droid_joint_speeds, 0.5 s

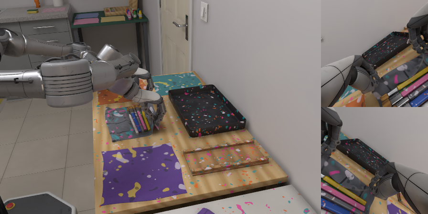R joints 87 49 -88 99 -131 62 -96, 681 -100 858, 12 2 -99, 99 0 12, 0, tips 19 51 132, 27 61 135, 5 58 134, -11 55 131. L joints 57 39 -61 113 26 -87 77, 678 83 869, 12 -2 -99, -99 0 -12, 0, tips 18 -49 132, 26 -62 135, 7 -58 134, -11 -56 131. Torso joints 632. Base. Camera 524 -1008 1427, 17 85 -49, 97 -22 -4

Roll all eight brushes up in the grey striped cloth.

[-0.02, 0.04, 0.01, 0.26, -0.27, 0.14, 0.26, 1.00, 0.000, 0.000, 0.000, 0.000, 0.000, 0.000, 0.000, 0.000, 0.000, 0.000, 0.000, 0.000, -0.07, 0.04, -0.07, 0.20, -0.23, -0.08, 0.12, 1.00, 0.000, 0.000, 0.000, 0.000, 0.000, 0.000, 0.000, 0.000, 0.000, 0.000, 0.000, 0.000, 0.001, 0.000, 0.000, 0.000]
